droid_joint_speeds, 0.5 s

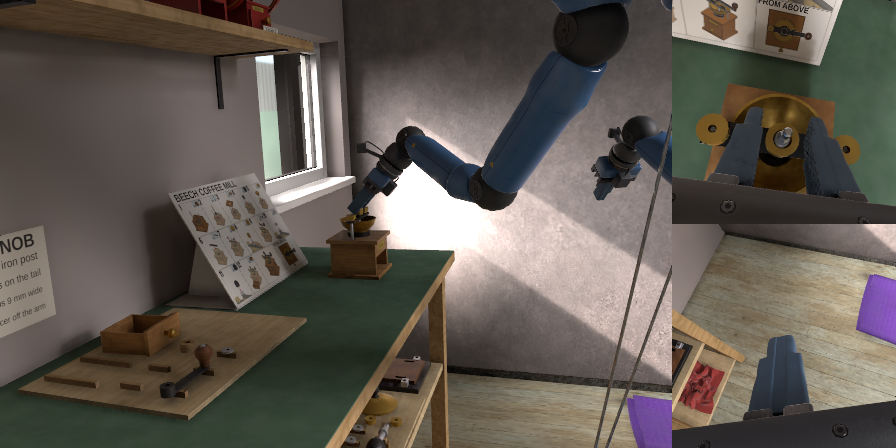R joints -15 -5 135 -18 -88 -161, 495 -172 981, 69 -13 -71, -17 -99 1, 0. L joints 8 35 78 -29 -81 -139, 708 416 977, 40 54 -74, 81 -59 0, 36. Torso joints 665. Base. Camera -760 917 1219, 94 -28 -18, -30 -95 -6

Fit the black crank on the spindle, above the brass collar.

[0.00, 0.00, 0.00, 0.00, 0.00, 0.00, 0.99, -0.03, 0.00, 0.39, -0.02, -0.36, -0.14, 0.61, 0.000, 0.000, 0.000, 0.000]
